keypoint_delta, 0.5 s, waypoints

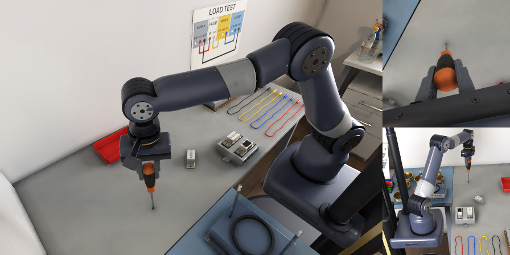R -88 463 347, 0 100 -2, -99 -1 -16, 29. Base. Camera 637, 3 65 76, 100 -5 0

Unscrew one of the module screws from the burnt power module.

R511434507471501497527501514 B500500500
